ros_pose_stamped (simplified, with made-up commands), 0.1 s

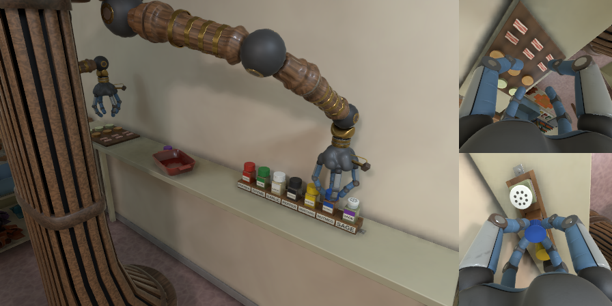R 511 -768 973, -1 0 -100, -43 90 1, 40, tips 0 -30 178, 29 0 178, 0 30 178, -30 -1 178. L 439 592 1034, 1 0 -100, 0 -100 0, 75, tips 0 47 179, 47 0 179, 0 -47 179, -47 0 179. Base. Camera -477 -1111 1531, 71 59 -39, 64 -77 1
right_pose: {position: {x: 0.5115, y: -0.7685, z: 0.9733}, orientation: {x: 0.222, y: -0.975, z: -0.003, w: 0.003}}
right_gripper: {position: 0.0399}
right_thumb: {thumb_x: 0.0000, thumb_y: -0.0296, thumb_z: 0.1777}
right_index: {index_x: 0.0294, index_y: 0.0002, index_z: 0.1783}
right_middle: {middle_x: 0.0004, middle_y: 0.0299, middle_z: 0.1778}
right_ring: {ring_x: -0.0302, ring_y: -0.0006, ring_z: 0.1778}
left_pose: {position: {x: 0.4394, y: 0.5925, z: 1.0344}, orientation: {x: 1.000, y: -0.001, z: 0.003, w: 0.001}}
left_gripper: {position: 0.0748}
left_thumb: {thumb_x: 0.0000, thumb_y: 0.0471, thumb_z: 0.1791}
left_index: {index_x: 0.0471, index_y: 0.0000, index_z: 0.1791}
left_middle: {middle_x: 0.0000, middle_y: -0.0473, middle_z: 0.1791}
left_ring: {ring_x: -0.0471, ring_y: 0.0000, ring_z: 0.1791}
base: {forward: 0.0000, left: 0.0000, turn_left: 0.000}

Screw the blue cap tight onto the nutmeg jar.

right_pose: {position: {x: 0.5113, y: -0.7679, z: 0.9723}, orientation: {x: 0.023, y: -1.000, z: -0.004, w: 0.002}}
right_gripper: {position: 0.0249}
right_thumb: {thumb_x: 0.0000, thumb_y: -0.0134, thumb_z: 0.1693}
right_index: {index_x: 0.0033, index_y: 0.0001, index_z: 0.1648}
right_middle: {middle_x: 0.0001, middle_y: 0.0058, middle_z: 0.1653}
right_ring: {ring_x: -0.0060, ring_y: -0.0004, ring_z: 0.1653}
left_pose: {position: {x: 0.4395, y: 0.5925, z: 1.0343}, orientation: {x: 1.000, y: -0.001, z: 0.003, w: 0.001}}
left_thumb: {thumb_x: 0.0000, thumb_y: 0.0472, thumb_z: 0.1791}
left_index: {index_x: 0.0472, index_y: 0.0000, index_z: 0.1790}
left_middle: {middle_x: 0.0000, middle_y: -0.0474, middle_z: 0.1791}
left_ring: {ring_x: -0.0472, ring_y: 0.0000, ring_z: 0.1790}
base: {forward: 0.0000, left: 0.0001, turn_left: 0.000}
